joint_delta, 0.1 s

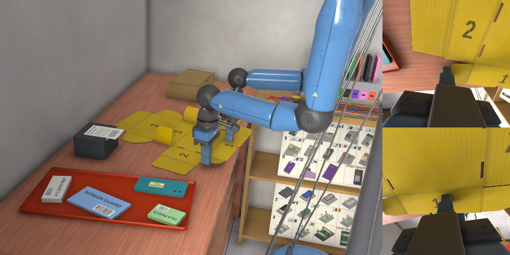R joints -25 2 87 8 -85 24, 411 -24 15, 0 16 -99, 0 -99 -16, 0. L joints -3 -5 97 2 -93 4, 404 188 29, 0 -4 -100, 1 -100 4, 0. Torso joints 774. Base. Camera -100 1320 725, 40 -81 -43, -89 -46 4

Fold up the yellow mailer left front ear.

R501502488506510497501 L544500527612469468501 B500500500
